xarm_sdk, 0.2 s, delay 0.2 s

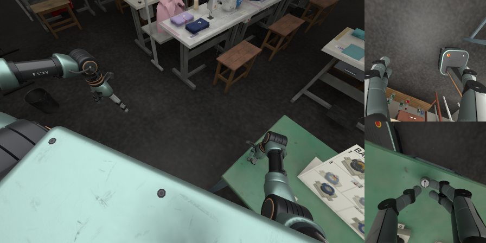R 500 -238 851, 0 0 -100, 100 -8 0, 13, tips 0 -16 145, 12 15 147, -12 14 147. L 378 493 1110, 0 0 -100, 0 -100 0, 126, tips 0 75 145, 12 -74 147, -12 -74 147. Base. Camera 115 28 1689, 46 19 -87, 39 -92 0
right.set_servo_cartesian([499.5, -237.6, 851.2, 180.0, -0.1, 85.3])
right.set_gripper_position(90)
right.move_thumb(0.0, -15.8, 145.4)
right.move_index(11.5, 15.0, 146.6)
right.move_middle(-11.5, 14.3, 146.7)
left.set_servo_cartesian([377.9, 493.5, 1109.8, 179.9, 0.2, 0.0])
left.set_gripper_position(850)
left.move_thumb(0.0, 75.1, 145.4)
left.move_index(11.5, -74.1, 146.5)
left.move_middle(-11.5, -74.1, 146.5)
base.move(0.0, 0.0, 0.0)

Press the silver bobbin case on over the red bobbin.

right.set_servo_cartesian([499.6, -237.2, 830.6, 179.9, -0.1, 85.9])
right.set_gripper_position(91)
right.move_thumb(0.0, -15.6, 145.6)
right.move_index(11.5, 14.9, 146.9)
right.move_middle(-11.5, 14.2, 146.7)
left.set_servo_cartesian([378.3, 493.7, 1109.5, 179.9, 0.1, 0.0])
base.move(0.0, 0.1, 0.0)
